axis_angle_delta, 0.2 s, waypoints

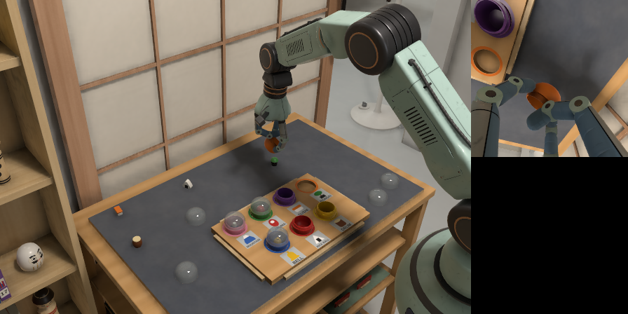R -41 -591 119, 4 -3 -100, -7 -100 3, 42, tips 0 -30 145, -16 -9 110, -31 22 147. Base. Camera 727 209 861, -51 -63 -58, -78 63 0

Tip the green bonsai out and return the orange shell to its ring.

position: -0.4 1.2 -0.4; rotation: 0.39 0.52 -0.76 8.8; gripper: 2.7; thumb: 0.0 0.6 -0.2; index: 0.0 0.0 0.0; middle: 0.5 -0.7 -0.1
base: 0.0 0.0 0.0
